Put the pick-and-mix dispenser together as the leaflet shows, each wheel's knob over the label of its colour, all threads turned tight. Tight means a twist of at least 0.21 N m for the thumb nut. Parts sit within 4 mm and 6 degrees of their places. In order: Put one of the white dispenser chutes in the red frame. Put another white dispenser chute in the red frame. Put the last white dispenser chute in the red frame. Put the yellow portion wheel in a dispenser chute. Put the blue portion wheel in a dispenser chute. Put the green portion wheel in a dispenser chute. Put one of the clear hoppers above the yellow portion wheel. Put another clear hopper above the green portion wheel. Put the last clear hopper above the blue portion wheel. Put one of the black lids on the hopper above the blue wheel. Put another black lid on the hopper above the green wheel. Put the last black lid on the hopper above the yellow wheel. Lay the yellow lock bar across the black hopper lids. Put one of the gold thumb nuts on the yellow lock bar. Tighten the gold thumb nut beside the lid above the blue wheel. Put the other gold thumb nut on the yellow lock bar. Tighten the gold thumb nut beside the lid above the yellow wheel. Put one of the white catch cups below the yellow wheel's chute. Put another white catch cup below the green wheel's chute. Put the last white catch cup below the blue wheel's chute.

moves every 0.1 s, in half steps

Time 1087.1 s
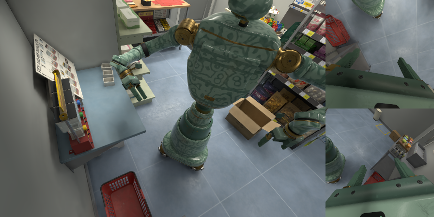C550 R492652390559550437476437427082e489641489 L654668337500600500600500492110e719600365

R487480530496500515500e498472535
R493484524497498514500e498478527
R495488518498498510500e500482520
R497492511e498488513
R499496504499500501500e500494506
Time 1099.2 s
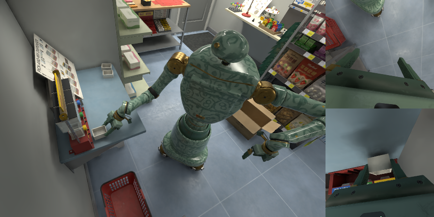C550 R433723382436570469544500410058e508705456 L654708337500600500600500492110e718629360

R472508488501500499500
R470502487
R465498484
R459498481
R452498477
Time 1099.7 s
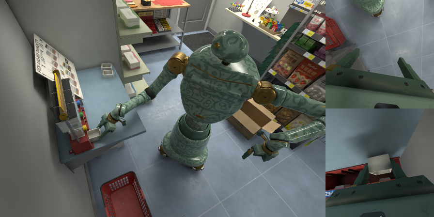C550 R424724378437571470544501410058e501703451 L654708337500600500600500492110e718629360

R449500477
R452498477
R456498481
R466498485
R476500490
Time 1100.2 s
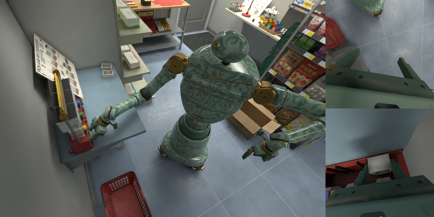C550 R413724373437571470544500410058e494698443 L654708337500600500600500492110e718629360

R482502493
R483502494
hold
hold
hold
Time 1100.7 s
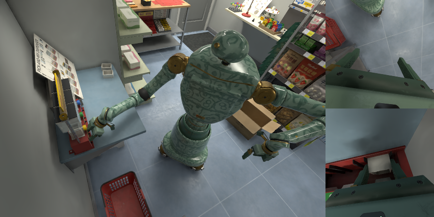C550 R409725371437571469544500410058e492696441 L654708337500600500600500492110e718629360

R499500501500500500510
R499500501500500500509
R500500500
hold
R508492503
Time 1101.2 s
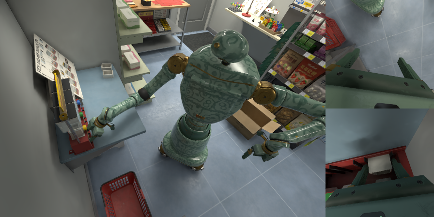C550 R409725371436571469544500410067e492696441 L654708337500600500600500492110e718629360

R517480509e503504514
R527470516
R534462520
R534464529500502500516
R526470544
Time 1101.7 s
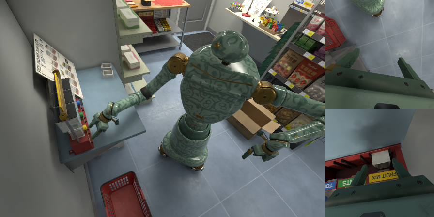C550 R417717377436571470543500410083e495699446 L654708337500600500600500492110e718629360

R516480565501502499500
R507490585501504499500
R501496599500506500500
R500496606
R500496609500504500500
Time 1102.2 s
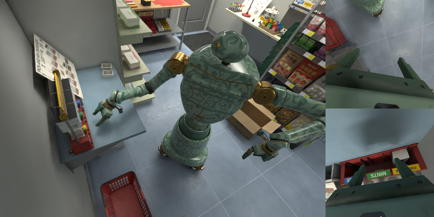C550 R418714400435571471540500409083e500701463 L654708337500600500600500492110e718629360

R498496610500506500500
R500498609500506500500
R500498609501506499500
R500496612501506499500
R498496610500506500500
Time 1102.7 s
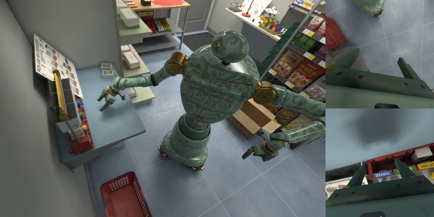C550 R418713429434571475536500407083e509698482 L654708337500600500600500492110e718629360

R498496607501506501500
R500498609501506501500
R500498609500506500500
R500498609500506500500
R500496609500506500500
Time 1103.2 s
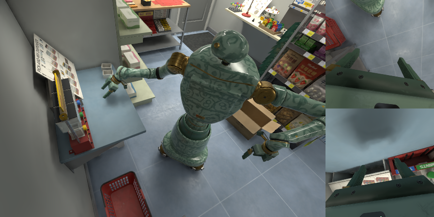C550 R418712457433571478531500405083e519693496 L654708337500600500600500492110e718629360

R500496609
R500498609500506500500
R500498609501506501500
R500496609501506501500e524480524
R500496609500506500500e518480521
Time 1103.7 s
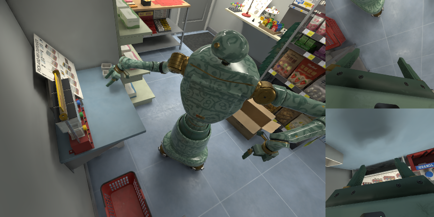C550 R418711486432570481527500404083e526686505 L654708337500600500600500492110e718629360

R501498608500506500500e512478521
R500498609500506500500e508478520
R501498608500506500500e503480517
R500500609501506501500e497482514
R500506598503506500500e494486508
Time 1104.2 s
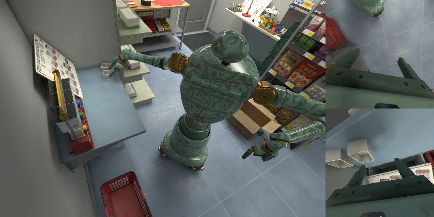C550 R419711514431570484523500403083e528680510 L654708337500600500600500492110e718629360

R500512581
R501516555500504500500
R501518533
R500514511
R500508503
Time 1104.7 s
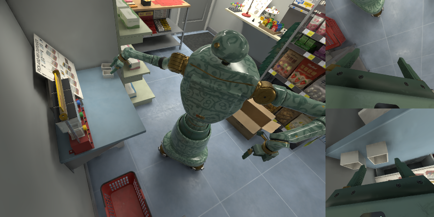C550 R419715524431570485521500402083e526679510 L654708337500600500600500492110e718629360

hold
hold
hold
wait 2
R499514501500502500500
R499528501
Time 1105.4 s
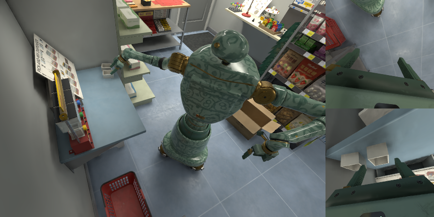C550 R419717524430570486520500402083e526680510 L654708337500600500600500492110e718629360

R497538500
R499538499
R500530500
R501522501
hold
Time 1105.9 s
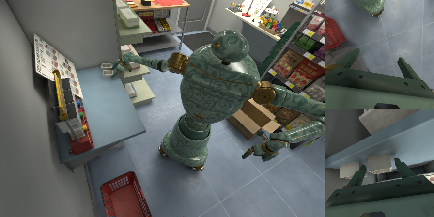C550 R418725524430570486520500402083e524683507 L654708337500600500600500492110e718629360

R500504500
hold
hold
R501500501501500499460
R501500501501500499460
R500498500500500500460
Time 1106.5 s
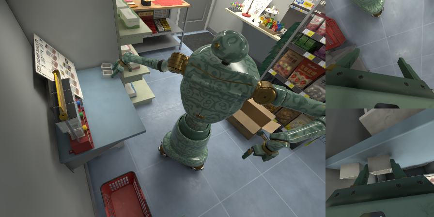C550 R418726524431571486520500402058e524683507 L654708337500600500600500492110e718629360

R500498500500500500490
R500496500500500500490
R500482500500500500490
R500466494
R502460473
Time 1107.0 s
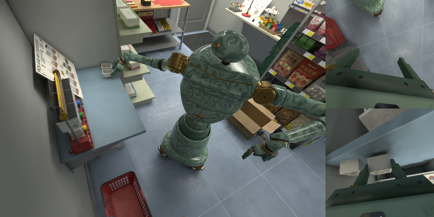C550 R418721523431571486520500402058e525682508 L654708337500600500600500492110e718629360

R504464449500496500500
R504478421499494501500e514512495
R504494401499494501500e514524483
R503502388500492500500e510528479
R505504390500492500500
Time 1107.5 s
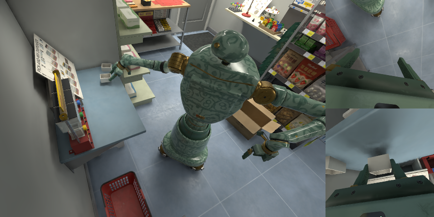C550 R419718500431571484524501403058e529685506 L654708337500600500600500492110e718629360

R503504391500492500500
R503504391499492501500
R506504391497492500500
R506504388499492499500e488528467
R505504390500492500500e482530462
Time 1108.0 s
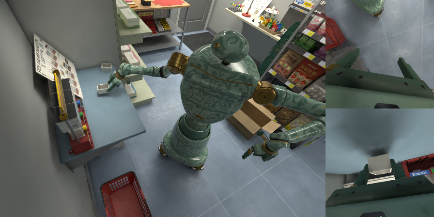C550 R420719471433571479530501405058e528692500 L654708337500600500600500492110e718629360

R504504393500494500500
R504504393500494500500
R505502390500492500500
R503502391500492500500
R503504391499492499500
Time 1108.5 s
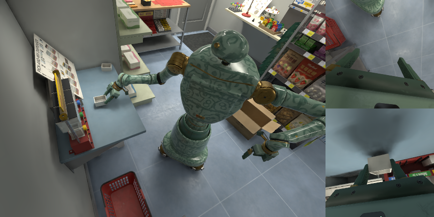C550 R421721443434571476536501407058e521699489 L654708337500600500600500492110e718629360

R504504393500492500500e474524442
R506504391500492500500
R506502391499494501500
R504502398499494501500
R504502412500494500500
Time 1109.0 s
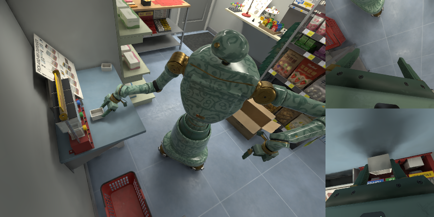C550 R422722415435571472541501409058e515704473 L654708337500600500600500492110e718629360

R504502429499494499500
R504500452
R502500470500498500500
R500500486
R500500494
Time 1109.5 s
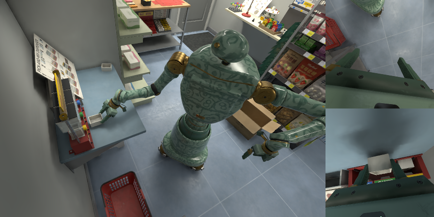C550 R423722405436571470543501410058e512705465 L654708337500600500600500492110e718629360

hold
hold
hold
R492504497
R480508491
R472508488
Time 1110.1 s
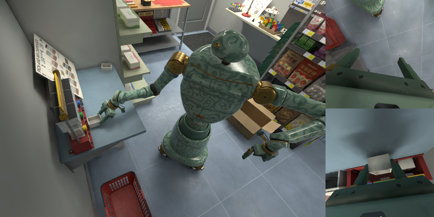C550 R420723404436571470543501410058e510705464 L654708337500600500600500492110e718629360

R470502487
R465498484
R459500481
R452498477
R449498477
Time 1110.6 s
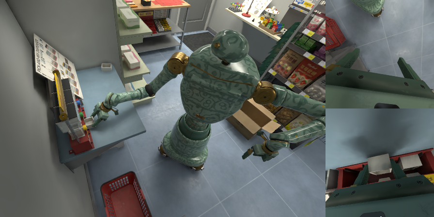C550 R409724399436571470543501410058e502702458 L654708337500600500600500492110e718629360

R451498478
R458500480
R469500485
R476498490
R482500493
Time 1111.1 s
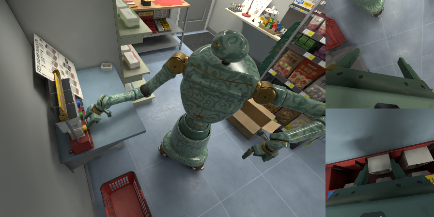C550 R400724394436571470543501410058e494698452 L654708337500600500600500492110e718629360

R485502493
hold
hold
hold
hold
R500500500500500500510
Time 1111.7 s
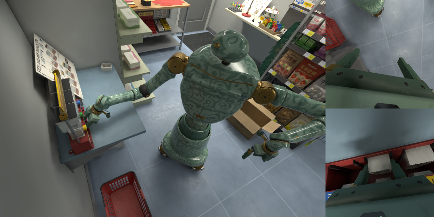C550 R398725393436571470543501410058e493697450 L654708337500600500600500492110e718629360

R500500500500500500509
hold
hold
R501496501
R513486507
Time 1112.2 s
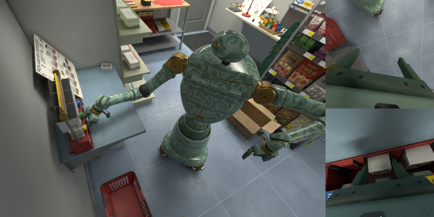C550 R399724394436571470543501410067e493697450 L654708337500600500600500492110e718629360

R524474513
R534462520
R535458527500502500516
R530466543
R522478560499504499500
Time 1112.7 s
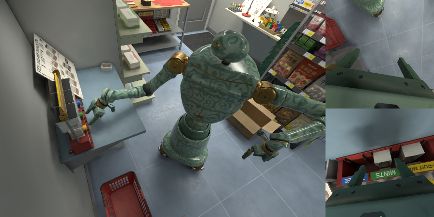C550 R407715401436571470543501410083e497700456 L654708337500600500600500492110e718629360

R511488584499506499500
R504494602500506500500
R503496612500506500500
R503496615500508500500
R503496615500508500500
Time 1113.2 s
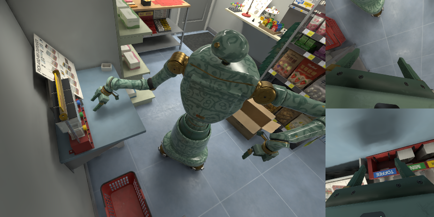C550 R408714429434571474537500407083e504700472 L654708337500600500600500492110e718629360

R503496615500508500500
R501496613500508500500
R503498615501508499500
R504498616501508499500e528490543
R503496615500508500500
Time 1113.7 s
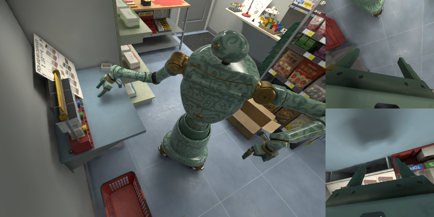C550 R409713459433571478531500405083e512697486 L654708337500600500600500492110e718629360

R501496613500508500500
R503496615501508501500
R503498615501508501500
R503498615500508500500e514482528
R503496615500508500500e508482526
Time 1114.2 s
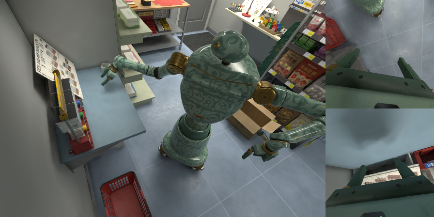C550 R410712489431571482524499403083e517692496 L654708337500600500600500492110e718629360

R503496615500508500500e505480526
R503496615500508500500e500476525
R503496615500508500500e495474524
R504498616501508501500e493472524
R503498615501508501500e487470521
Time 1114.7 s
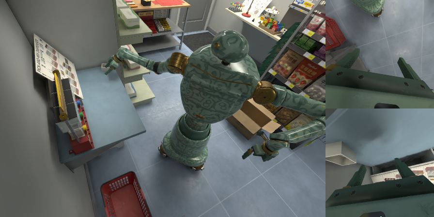C550 R410711519430570486518499402083e517686502 L654708337500600500600500492110e718629360

R503498615501510499500e477466519
R503502612501510499500
R504510599501508499500
R503516578501508501500
R501518550
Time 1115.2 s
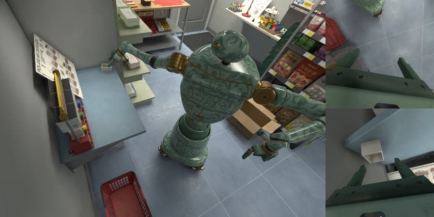C550 R411713544429570491512499401083e509676507 L654708337500600500600500492110e718629360

R501518524501504499500
R500512511
hold
hold
hold
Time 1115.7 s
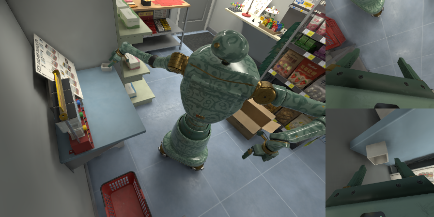C550 R411715546430571492511499401083e507675507 L654708337500600500600500492110e718629360

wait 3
R500500500
hold
R499500499
hold
R500500500
R501502501
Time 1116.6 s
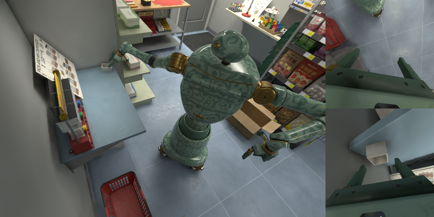C550 R411716546430571492511499401083e507675506 L654708337500600500600500492110e718629360

R501514501501500501500
R500528500
R500536500
R500538500
R499532501
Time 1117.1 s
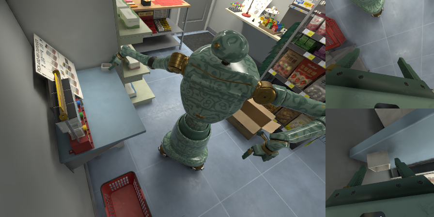C550 R411724546429570492511500401083e506676505 L654708337500600500600500492110e718629360

R500522500
R500510500
hold
hold
R501500501500500500460
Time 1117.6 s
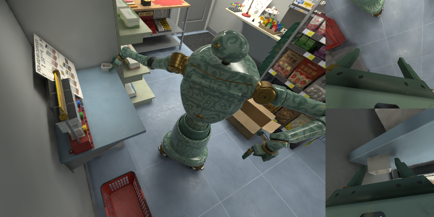C550 R411726546429570492511500401081e505677504 L654708337500600500600500492110e718629360

R501500501500500500460
R500500500500500500460
R500500500500500500490
R500498500500500500490
R500482500500500500490
R500466497
